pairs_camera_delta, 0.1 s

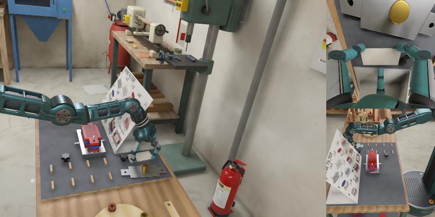R -93 204 1194, -15 89 44, -99 -15 -2, 83, tips 0 -50 153, 43 25 152, -43 25 153. Base. Camera 757, 14 -89 -44

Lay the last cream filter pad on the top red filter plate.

position x=-1 y=+7 z=+4 grip=+1 thumb thumb_x=+0 thumb_y=+0 thumb_z=+0 index index_x=+1 index_y=+0 index_z=+0 middle middle_x=+0 middle_y=+0 middle_z=+0 | base forward=+0 left=+0 turn_left=+0.0
